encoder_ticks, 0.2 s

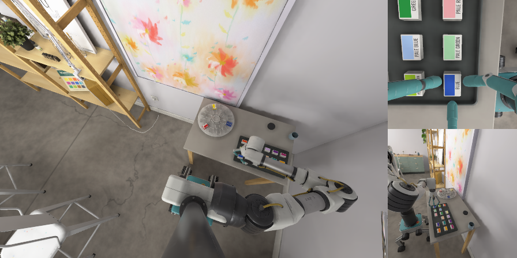R joints 66 65 -104 139 55 -76 -68, 344 -227 35, 0 -1 -100, -84 54 0, 36, tips 0 -24 199, 21 12 199, -21 12 199. Torso joints 429. Base. Camera 35 8 1129, 34 12 -93, 31 -95 -1
2800,2791,866,3633,2674,1181,1278,36,0,-24,199,21,12,199,-21,12,199,429,0,0,2048

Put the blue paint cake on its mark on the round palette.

2789,2786,862,3622,2660,1191,1277,36,0,-24,199,21,12,199,-21,12,199,429,0,0,2048
